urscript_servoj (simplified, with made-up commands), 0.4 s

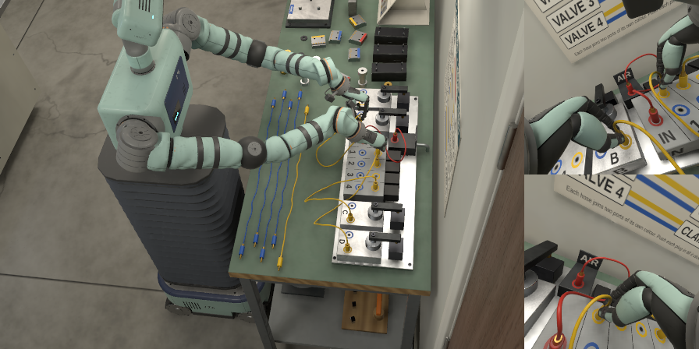R joints 73 0 -54 33 44 -61 95, 648 62 86, 9 30 -95, 96 -29 0, 0, tips 14 30 104, 14 46 105, 5 38 55. L joints 37 28 -24 88 47 -82 76, 585 179 86, 8 -30 -95, -97 -25 0, 0, tips 13 -30 104, 14 -46 106, 5 -37 56. Torso joints 329. Base. Camera 687 -1132 1615, -20 56 -80, 98 16 -13
right: servoj([1.2739, -0.0045, -0.9441, 0.5777, 0.7639, -1.0709, 1.6563])
right: rq_move(255)
right: set_thumb([0.014, 0.030, 0.104])
right: set_index([0.014, 0.046, 0.105])
right: set_middle([0.005, 0.038, 0.055])
left: servoj([0.6378, 0.4939, -0.4172, 1.5343, 0.8204, -1.4253, 1.3289])
left: rq_move(255)
left: set_thumb([0.013, -0.030, 0.104])
left: set_index([0.014, -0.046, 0.106])
left: set_middle([0.005, -0.037, 0.056])
set_torso([0.329])
set_base([0.000, 0.000, 0.0000])

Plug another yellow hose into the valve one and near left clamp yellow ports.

right: servoj([1.2657, 0.0463, -0.9204, 0.7067, 0.7838, -1.1901, 1.6875])
right: rq_move(252)
right: set_thumb([0.014, 0.028, 0.105])
right: set_index([0.014, 0.047, 0.105])
left: servoj([0.6556, 0.5079, -0.4004, 1.5797, 0.8671, -1.5168, 1.3551])
left: rq_move(232)
left: set_thumb([0.013, -0.024, 0.104])
left: set_index([0.013, -0.055, 0.105])
left: set_middle([0.005, -0.037, 0.058])
